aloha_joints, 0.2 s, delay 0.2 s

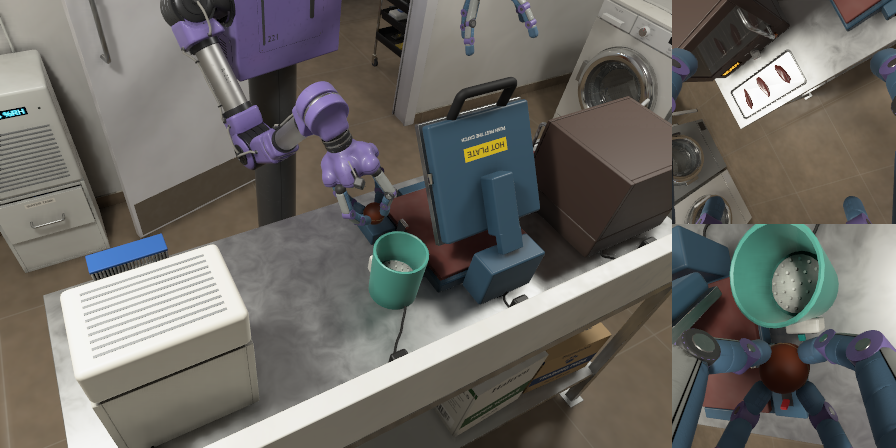R joints 33 -6 107 80 -156 -125, 650 -152 1068, 37 29 -88, -84 -30 -45, 42, tips 0 -30 178, 31 0 177, 0 31 177, -31 0 177. L joints 17 126 130 -96 80 -74, 466 414 1262, 41 15 -90, 5 -99 -14, 195, tips 0 110 179, 110 0 179, 0 -110 179, -110 0 179. Camera 1226 -759 1881, -52 45 -72, 61 79 6
[0.302, 2.190, 2.271, -1.680, 1.395, -1.286, 1.00, 0.000, 0.110, 0.179, 0.110, 0.000, 0.179, 0.000, -0.110, 0.179, -0.110, 0.000, 0.179, 0.568, -0.099, 1.868, 1.391, -2.726, -2.173, 0.21, 0.000, -0.030, 0.178, 0.031, 0.000, 0.177, 0.000, 0.031, 0.177, -0.031, 0.000, 0.177]

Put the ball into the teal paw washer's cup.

[0.304, 2.185, 2.271, -1.683, 1.399, -1.288, 1.00, 0.000, 0.110, 0.179, 0.110, 0.000, 0.179, 0.000, -0.110, 0.179, -0.110, 0.000, 0.179, 0.877, -0.147, 1.412, 1.277, -2.799, -2.229, 0.14, 0.000, -0.020, 0.173, 0.017, -0.002, 0.171, 0.000, 0.017, 0.171, -0.016, -0.001, 0.171]
